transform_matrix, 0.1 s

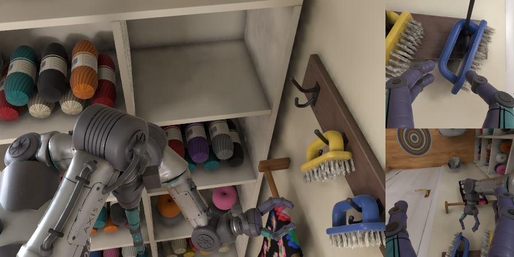R 235 -70 292, 6 0 -100, 0 100 0, 83, tips 0 -50 96, 8 49 97, -8 49 97. L 508 -13 114, 86 -18 48, -16 -98 -8, 30, tips 0 21 96, 8 -20 97, -8 -20 97. Camera 269 -363 798, 10 65 -75, 99 -15 0
right matrix: -0.998 0.001 0.062 0.235 0.001 1.000 0.003 -0.070 -0.062 0.003 -0.998 0.292; gripper: 0.083; thumb: 0.000 -0.050 0.096; index: 0.008 0.049 0.097; middle: -0.008 0.049 0.097
left matrix: -0.483 -0.164 0.860 0.508 0.011 -0.983 -0.181 -0.013 0.875 -0.078 0.477 0.114; gripper: 0.030; thumb: 0.000 0.021 0.096; index: 0.008 -0.020 0.097; middle: -0.008 -0.020 0.097

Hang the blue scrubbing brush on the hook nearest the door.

right matrix: -0.998 0.001 0.062 0.235 0.001 1.000 0.002 -0.070 -0.062 0.003 -0.998 0.292
left matrix: -0.483 -0.164 0.860 0.477 0.012 -0.983 -0.181 -0.010 0.875 -0.078 0.477 0.106
